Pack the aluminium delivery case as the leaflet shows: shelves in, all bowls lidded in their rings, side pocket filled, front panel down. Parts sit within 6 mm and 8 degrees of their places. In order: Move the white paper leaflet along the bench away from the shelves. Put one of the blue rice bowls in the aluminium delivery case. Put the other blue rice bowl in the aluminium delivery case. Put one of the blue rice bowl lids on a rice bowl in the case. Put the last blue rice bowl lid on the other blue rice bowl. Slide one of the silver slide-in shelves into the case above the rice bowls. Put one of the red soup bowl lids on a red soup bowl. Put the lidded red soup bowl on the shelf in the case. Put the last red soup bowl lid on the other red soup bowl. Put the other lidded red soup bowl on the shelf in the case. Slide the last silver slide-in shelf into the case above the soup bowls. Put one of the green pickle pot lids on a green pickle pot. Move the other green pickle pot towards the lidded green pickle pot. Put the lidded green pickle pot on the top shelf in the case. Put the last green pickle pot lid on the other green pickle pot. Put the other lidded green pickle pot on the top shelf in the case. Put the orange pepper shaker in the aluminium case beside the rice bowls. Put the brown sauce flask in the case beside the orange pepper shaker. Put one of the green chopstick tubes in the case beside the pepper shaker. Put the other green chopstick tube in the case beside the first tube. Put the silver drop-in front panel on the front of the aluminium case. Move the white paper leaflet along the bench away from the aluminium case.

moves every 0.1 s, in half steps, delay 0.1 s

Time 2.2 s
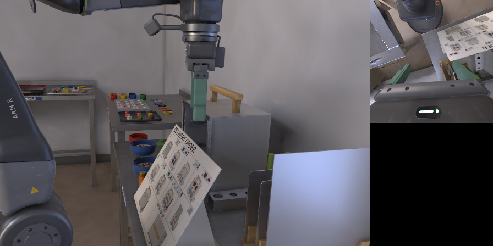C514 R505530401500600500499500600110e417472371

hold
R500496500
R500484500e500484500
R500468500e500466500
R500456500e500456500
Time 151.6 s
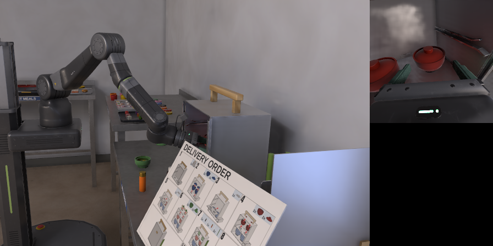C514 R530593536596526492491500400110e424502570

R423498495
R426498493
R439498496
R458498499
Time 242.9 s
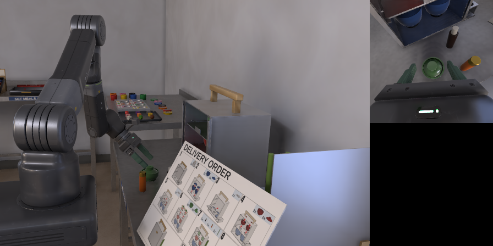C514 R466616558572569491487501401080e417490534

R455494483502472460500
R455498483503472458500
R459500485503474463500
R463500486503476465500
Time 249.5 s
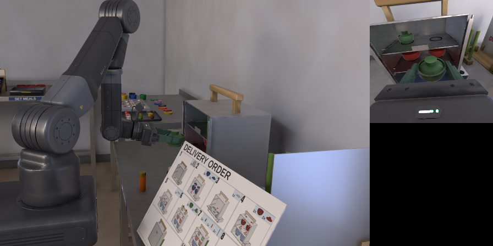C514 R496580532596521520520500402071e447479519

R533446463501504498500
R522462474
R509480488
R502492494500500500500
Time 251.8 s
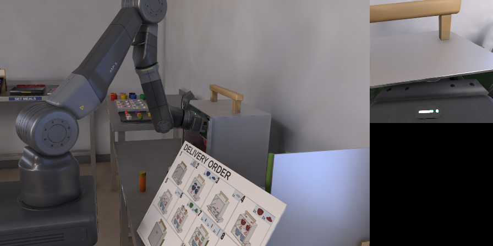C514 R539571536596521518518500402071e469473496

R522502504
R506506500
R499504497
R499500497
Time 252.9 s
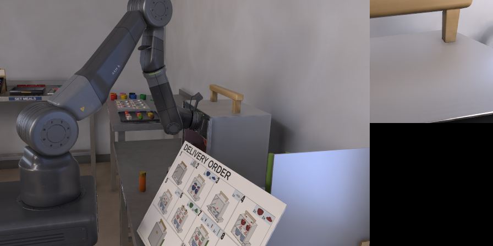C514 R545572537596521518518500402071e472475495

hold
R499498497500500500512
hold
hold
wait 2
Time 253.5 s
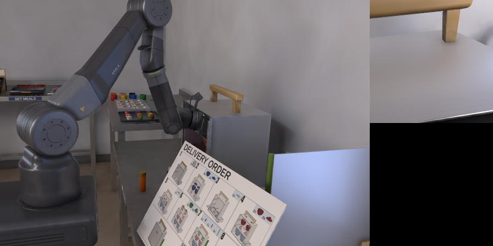C514 R544572537596521518518500402081e472475495

hold
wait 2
R481496495
R463494490
R445494488
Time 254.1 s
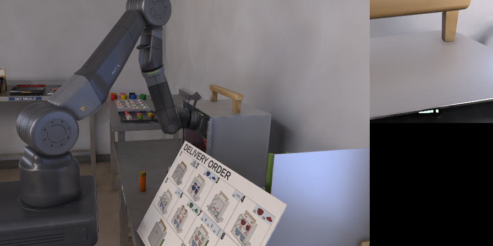C514 R542571537596521518518500402083e472475496

R435496484
R425498483
R420498481
R416498479
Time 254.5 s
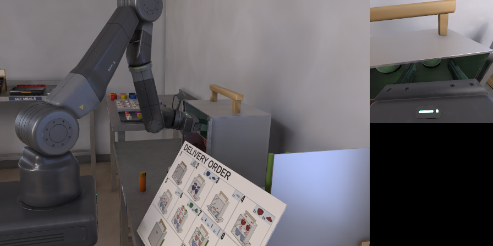C514 R527571533596521518518500402083e466472497

R416500479
R419506482500504500500
R421512488501506503500
R431520496500510506500
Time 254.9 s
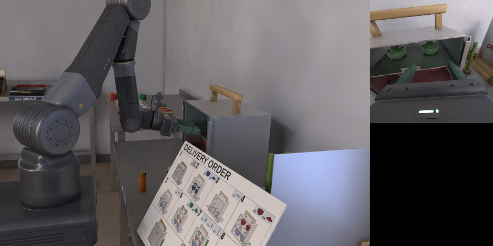C514 R509572530596521516517500401083e456470503

R442524502501514509500
R445528505501514509500
R445530505501514509500
R447530504501514509500
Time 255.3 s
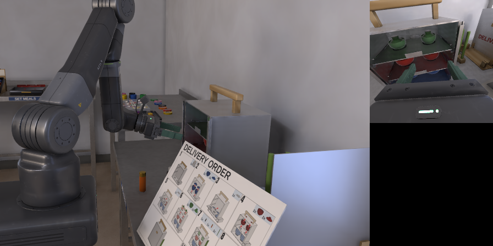C514 R496578531596527508508501400083e444472512

R450528503502514507500
R445528503501516509500
R442530506501516509500
R445530505501514509500
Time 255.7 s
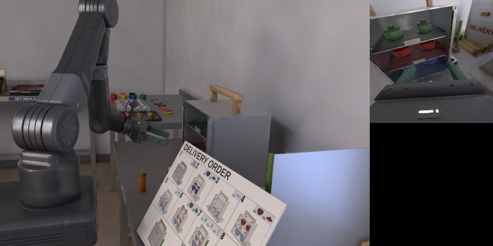C514 R484584532594533497496502400083e431475520

R449528504501514509500
R449528504501514509500
R445530505501514509500
R445528503501514509500
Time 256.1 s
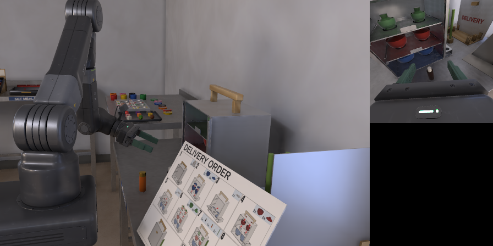C514 R473591533591539488486502401083e418479525

R447528504499514508500
R447528506501514509500
R445530505501514509500
R447528504501514509500
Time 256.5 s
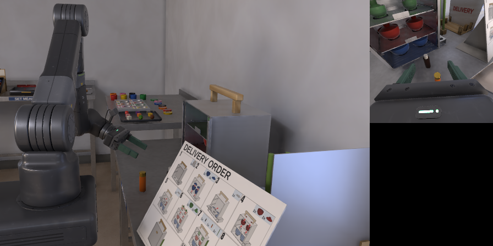C514 R461597535587544479475502403083e406482528

R451526505501512509500
R458522504502512507500
R464520504500510504500
R480512501500506504500
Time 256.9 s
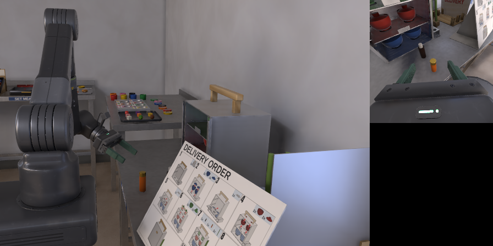C514 R450603536582549471466501406083e398486530

hold
R501498496500500500500
R501498498
hold
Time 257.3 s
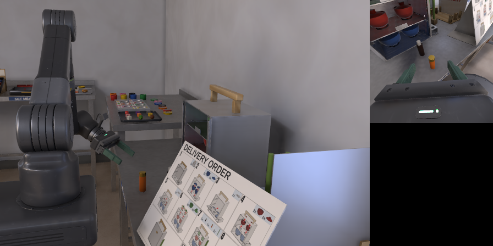C514 R448604536581550470465500406083e396487530

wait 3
R503500499
R504500500
R504500500
hold
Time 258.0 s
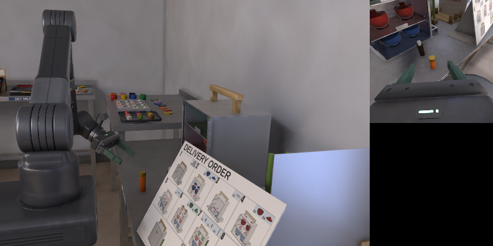C514 R449604536581550470465500406083e396487530

hold
R514512492500500500463
R526526486
R535534485
R540536485
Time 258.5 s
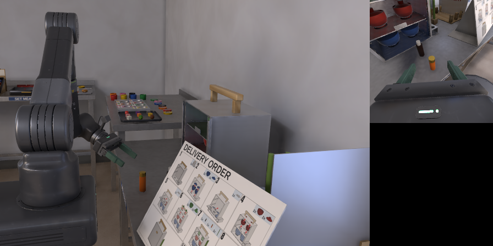C514 R452607535581550470465500406073e398489532

R543538482
R543536482
R538530484
R533524487
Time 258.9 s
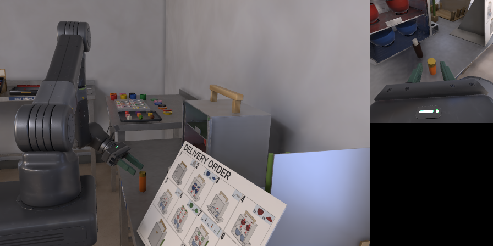C514 R461615532581550470465500406046e406496538

R525518490
R518514492
R508506495
R503502497
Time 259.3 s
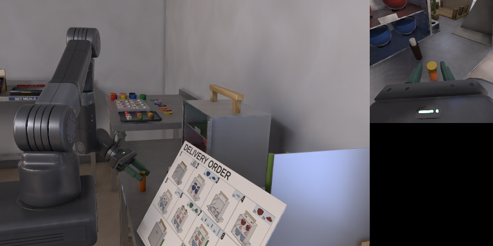C514 R466619530581550470465500406046e412500540

hold
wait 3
R501498498500500500460
R501498498500500500460
R501498498500500500460
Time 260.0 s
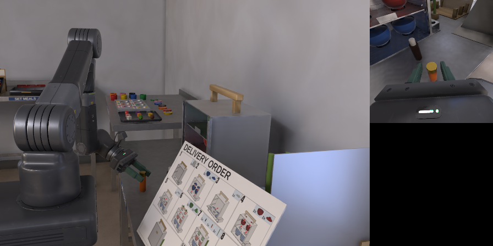C514 R467620529581550470465500406046e413500540

hold
R499500497500500500466
hold
R501500498
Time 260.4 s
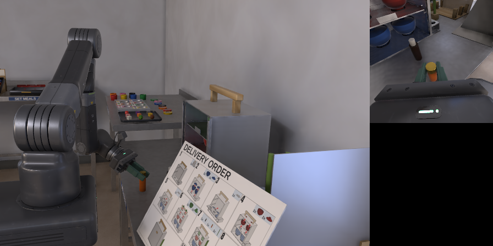C514 R467620529581550470465500406023e413500540

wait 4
R499478497502502501500
R498458493502508501500
R494452481500524500500
R489456468498538499500
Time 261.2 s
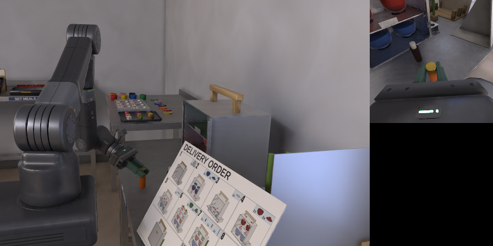C514 R466615529580550468463501407023e413496538

R486460463500548500500
R485464460500550500500
R486466463500552500500
R485468465500552500500
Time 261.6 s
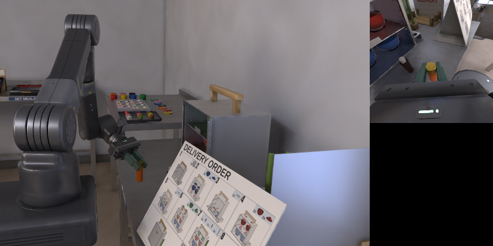C514 R464606522566550444435500424023e414489533

R490468464498552499500
R492468465498552499500
R493468467500552500500
R495468468500550500500
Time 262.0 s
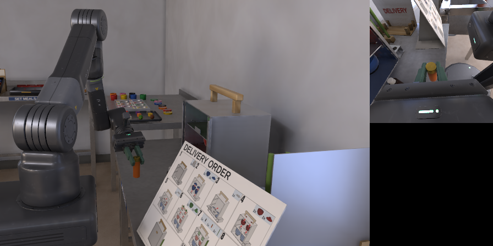C514 R461600514539550423411500455023e421485530

R497470469500550500500
R496468471500552500500
R498468471500552500500
R502466473500550500500
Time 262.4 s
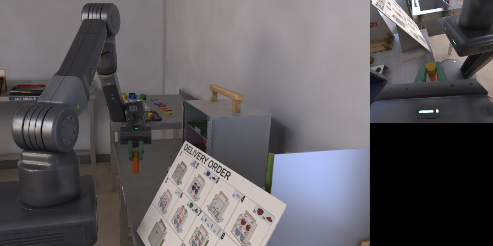C514 R460593508507550414400500492023e432481525

R502466473499550502500
R504466474499552502500
R507466475500552500500
R511466476500550500500
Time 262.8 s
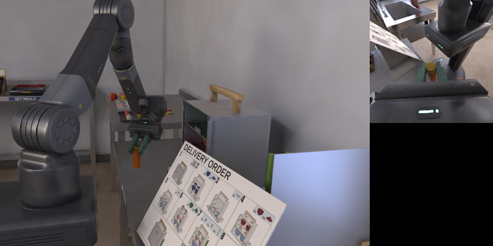C514 R460586502473550418405500531023e445476517

R510466478500550500500
R512466479500550500500
R516466480500550500500
R520468482500552500500
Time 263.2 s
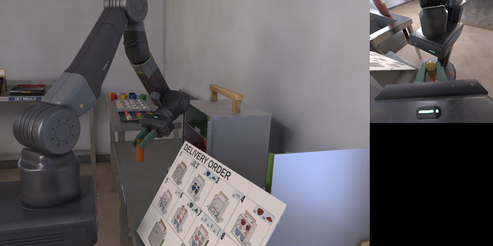C514 R463578498444551434424500565023e455471505

R522468482500552500500
R523468483499550502500
R526470486500550500500
R530474488500550500500
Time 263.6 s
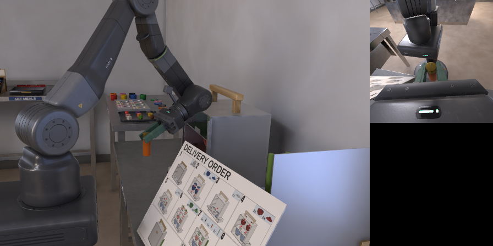C514 R468572495423550460454500589023e464467492

R532476489500550500500
R536478490500550500500
R540480491500552500500
R543484493500552500500
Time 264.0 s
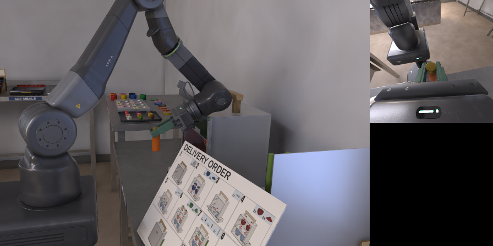C514 R476566493414550492491500600023e469465479

R546490496500550500500
R548494499500550500500
R553500501500552500500
R557504502500552500500
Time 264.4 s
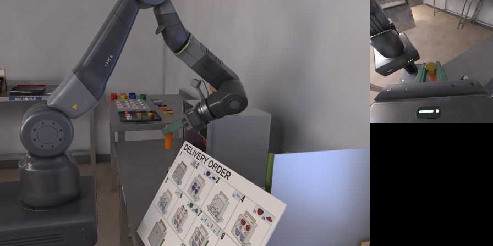C514 R486564492417550525529500596023e474464468

R560512505500550500500
R563518509501550498500
R569528511501552498500
R570536513500552500500
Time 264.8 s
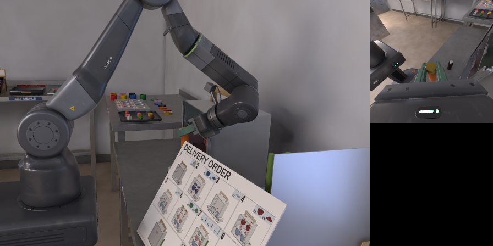C514 R500567493433550555563500577023e478465459

R573546517500552500500
R576554520501550498500
R577562522501548498500
R574568526500546500500
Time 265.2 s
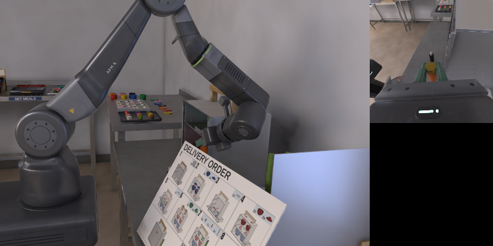C514 R516577497458550576588500548023e486470454

R564564524498540499500
R554558522499532497500
R544554521499526497500
R540552519500522500500
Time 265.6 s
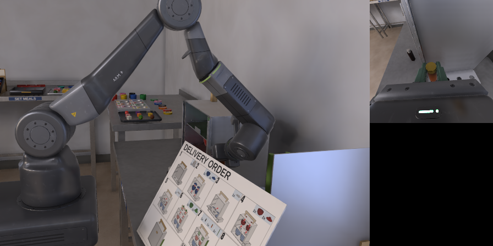C514 R531590502483550585598500520023e494479454

R540550519500522500500
R539548517500522500500
R533542515501520498500
R527534512501516498500
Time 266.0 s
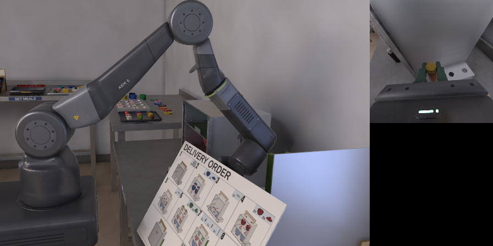C514 R540602506497550587600501503023e501487455

R514518507498510499500
hold
R498498499500500500500
hold
